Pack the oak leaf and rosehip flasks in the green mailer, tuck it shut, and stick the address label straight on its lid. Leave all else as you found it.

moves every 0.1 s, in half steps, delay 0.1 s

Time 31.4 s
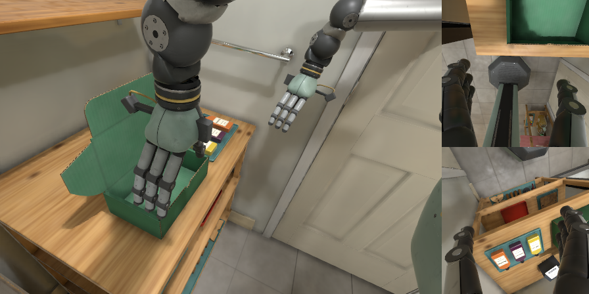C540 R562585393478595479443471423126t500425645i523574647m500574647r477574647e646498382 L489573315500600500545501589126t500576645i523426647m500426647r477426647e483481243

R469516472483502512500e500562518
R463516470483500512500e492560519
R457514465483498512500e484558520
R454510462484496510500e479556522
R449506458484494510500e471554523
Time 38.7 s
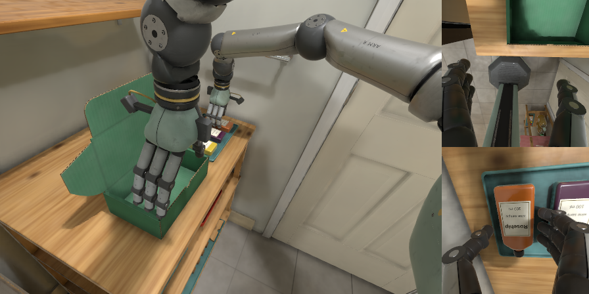C540 R512620443504600509460510409068t500456645i523542646m500542646r477542646e562523387 L488573315500600499545501589126t500576645i523426647m500426647r477426647e484481243

R503518497e486528491
R502510494t500502500i500498500m500498500r500498500
Rt500505500i500495500m500495500r500495500
R499502494
Rt500505500i500495500m500495500r500495500
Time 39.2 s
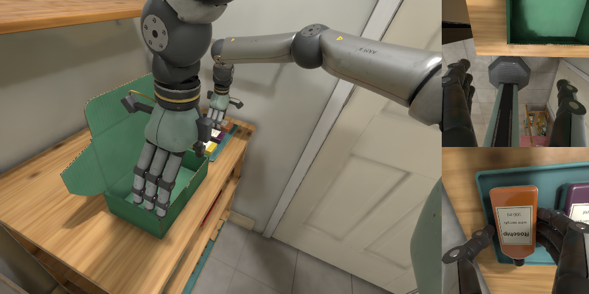C540 R512624443503600508460509409063t500459645i523539646m500539646r477539646e560528387 L488573315500600500545501589126t500576645i523426647m500426647r477426647e484481243

Rt500505500i500495500m500495500r500495500
Rt500505500i500495500m500495500r500495500
Rt500501500i500500501m500500501r500500501
Rt500509499i500496500m500496500r500496500
Rt500519496i500491499m500491499r500491499
Rt500527492i500486497m500486497r500486497
Ri500485497m500486497r500486497
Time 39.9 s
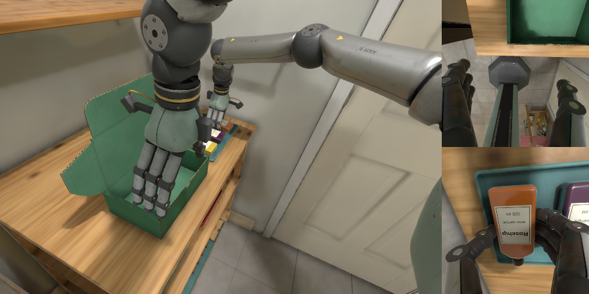C540 R512624443503600509460509409054t500464645i523536647m500536647r477535647e560528387 L488572315500600500545501589126t500576645i523426647m500426647r477426647e484481243

Rt500526492i500484497m500484497r500484497
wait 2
R500462490
R496428479
R487420446
R482436411
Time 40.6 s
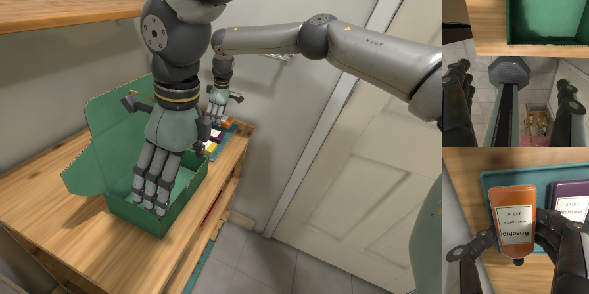C540 R511615440503600509460510409052t500465645i523535646m500535646r477535646e563523388 L488573315500600499545501589126t500576645i523426647m500426647r477426647e484481243

R475446392
R470454382e505460497
R469460379e490460490 L500500497
R471462381e480460484
R468466378e471462479
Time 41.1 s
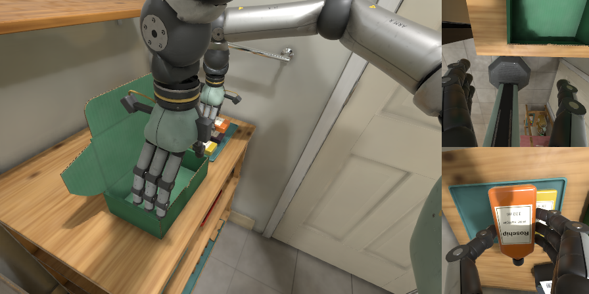C540 R503602410503599510460510409052t500465645i523535646m500535646r477535646e570511390 L488573315500600499545501589126t500576645i523426647m500426647r477426647e484481243

R463472377e459464471
R460482382e447470464
R454488382e440480459
R450494384e435496457
R448498383e429488445
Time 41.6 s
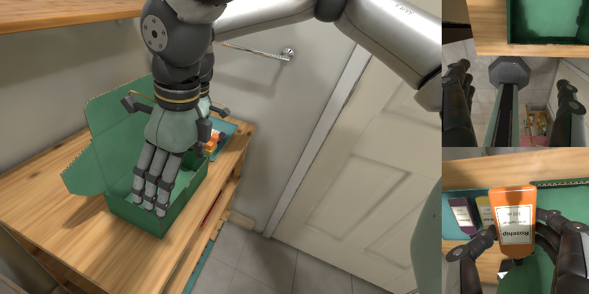C540 R492597378504599510460510409052t500465644i523535646m500535646r477535646e559501382 L488573315500600499545501589126t500576645i523426647m500426647r477426647e484481243

R448506393e428490439
R449508407e433504443
R470506445
R490500481
hold
